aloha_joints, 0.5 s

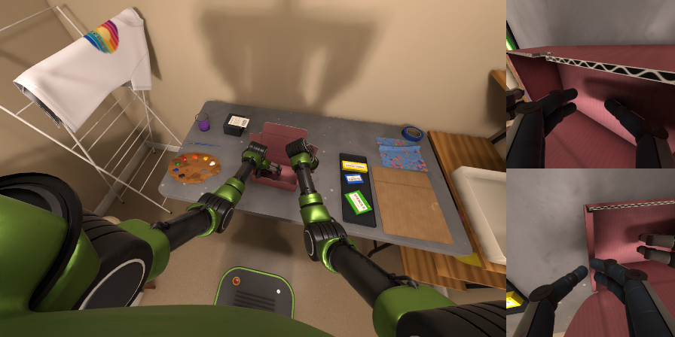R joints -18 26 70 -38 -95 -68, 656 -112 856, 27 7 -96, 4 100 8, 5, tips 0 -13 146, 12 8 145, -12 11 146. L joints -12 28 56 -4 -69 -81, 659 18 795, 15 -64 -76, 21 77 -60, 39, tips 0 29 145, 12 -27 146, -12 -28 146. Torso joints 656. Base. Camera 100 15 1650, 54 12 -83, 21 -98 0
[-0.213, 0.485, 0.969, -0.061, -1.209, -1.417, 0.31, 0.000, 0.029, 0.145, 0.012, -0.027, 0.146, -0.012, -0.028, 0.146, -0.307, 0.456, 1.219, -0.668, -1.658, -1.183, 0.04, 0.000, -0.013, 0.146, 0.012, 0.008, 0.145, -0.012, 0.011, 0.146, 0.656, 0.000, 0.000, 0.000]

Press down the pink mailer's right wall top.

[-0.212, 0.495, 0.925, -0.054, -1.182, -1.421, 0.48, 0.000, 0.051, 0.148, 0.012, -0.027, 0.146, -0.012, -0.028, 0.146, -0.300, 0.461, 1.187, -0.666, -1.635, -1.173, 0.06, 0.000, -0.013, 0.146, 0.012, 0.012, 0.147, -0.012, 0.012, 0.146, 0.656, 0.000, 0.000, 0.001]
